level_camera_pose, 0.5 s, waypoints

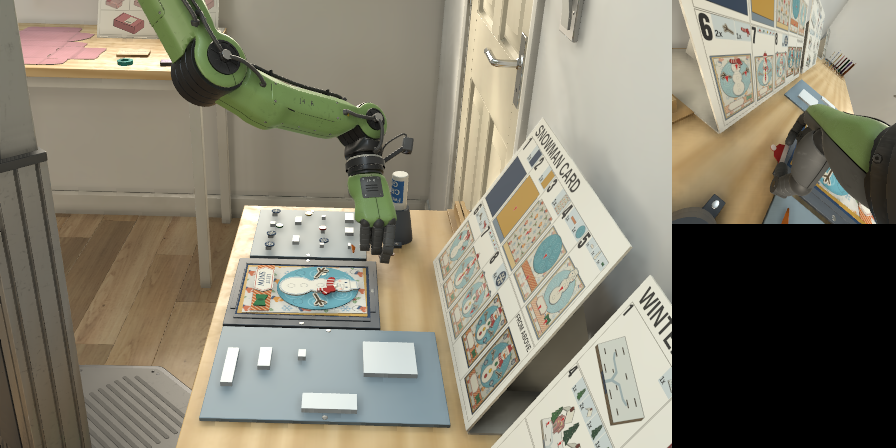R 86 626 1128, 2 100 -5, 15 -5 -99, 18, tips 17 23 107, 17 69 108, 6 44 68, -10 42 60. Base. Camera 645, 1 45 89, 100 -2 0
R521656532502600495515495401018t500500500i500500500m500500500r500500500 B500500500

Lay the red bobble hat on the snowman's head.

R521657532502600496514495401016t499501499i500496499 B469501457
